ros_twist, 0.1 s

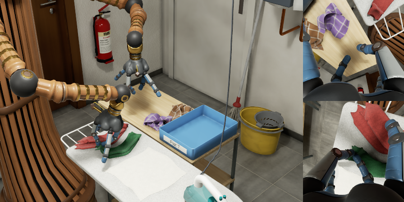R 601 -163 948, -32 -23 -92, 66 65 -39, 0, tips 0 -8 177, 116 0 177, 0 11 176, -115 0 177. L 568 217 1038, 0 0 -100, -15 -99 0, 34, tips 0 27 179, 146 0 157, 0 -27 179, -146 0 158. Base. Camera 1616 -1398 2124, -44 74 -52, 87 50 -2

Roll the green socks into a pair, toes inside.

right_twist: {linear: {x: 0.025, y: 0.029, z: -0.014}, angular: {x: -0.44, y: 0.34, z: 0.04}}
right_gripper: {position: 0.000}
right_thumb: {thumb_x: 0.000, thumb_y: 0.000, thumb_z: 0.000}
right_index: {index_x: 0.000, index_y: 0.000, index_z: 0.000}
right_middle: {middle_x: 0.000, middle_y: 0.000, middle_z: 0.000}
right_ring: {ring_x: 0.000, ring_y: 0.000, ring_z: 0.000}
left_twist: {linear: {x: 0.000, y: 0.000, z: 0.000}, angular: {x: 0.00, y: 0.00, z: 0.00}}
left_gripper: {position: 0.034}
left_thumb: {thumb_x: 0.000, thumb_y: 0.000, thumb_z: 0.000}
left_index: {index_x: 0.000, index_y: 0.000, index_z: 0.000}
left_middle: {middle_x: 0.000, middle_y: 0.000, middle_z: 0.000}
left_ring: {ring_x: 0.000, ring_y: 0.000, ring_z: 0.000}
cmd_vel: {linear: {x: 0.000, y: 0.000}, angular: {z: 0.00}}
